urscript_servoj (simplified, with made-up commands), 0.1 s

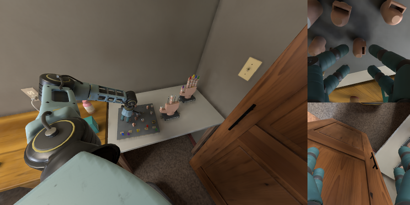R joints 160 25 -126 69 -34 115 126, 397 -189 605, 0 0 -100, 0 100 0, 112, tips 19 -66 131, 19 66 131, -19 66 131, -19 -66 131. L joints 88 84 -123 107 -113 72 -123, 333 483 40, -13 28 -95, -90 -44 -1, 28, tips 19 22 131, 19 -22 131, -19 -22 131, -19 22 131. Torso joints 709. Base. Head 39 46. Camera 115 52 651, 54 44 -71, 63 -78 0
right: servoj([2.7989, 0.4424, -2.1923, 1.2022, -0.5974, 2.0148, 2.1999])
right: rq_move(0)
right: set_thumb([0.019, -0.066, 0.131])
right: set_index([0.019, 0.066, 0.131])
right: set_middle([-0.019, 0.066, 0.131])
right: set_ring([-0.019, -0.066, 0.131])
left: servoj([1.5445, 1.4670, -2.1483, 1.8615, -1.9778, 1.2506, -2.1412])
left: rq_move(192)
left: set_thumb([0.019, 0.022, 0.131])
left: set_index([0.019, -0.022, 0.131])
left: set_middle([-0.019, -0.022, 0.131])
left: set_ring([-0.019, 0.022, 0.131])
set_torso([0.709])
set_base([0.000, 0.000, 0.0000])
set_head([0.6818, 0.7944])

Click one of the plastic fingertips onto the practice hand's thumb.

left: servoj([1.5404, 1.4631, -2.1500, 1.8569, -1.9781, 1.2443, -2.1398])
left: rq_move(212)
left: set_thumb([0.019, 0.017, 0.131])
left: set_index([0.019, -0.018, 0.131])
left: set_middle([-0.019, -0.017, 0.131])
left: set_ring([-0.019, 0.017, 0.131])
set_base([0.000, 0.000, 0.0002])
set_head([0.6793, 0.7939])
